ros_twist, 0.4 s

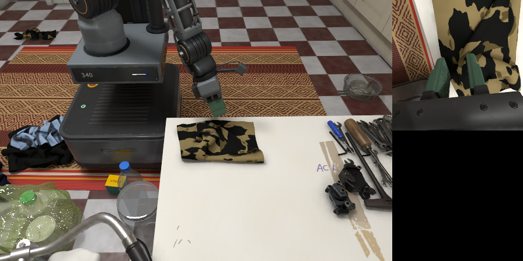R 334 375 465, 29 36 -88, 95 -3 30, 28. Camera 909 313 983, -69 -1 -73, 0 100 -1

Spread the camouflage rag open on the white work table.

twist: {linear: {x: 0.128, y: -0.003, z: 0.045}, angular: {x: -0.21, y: 0.49, z: -0.37}}
gripper: {position: 0.028}
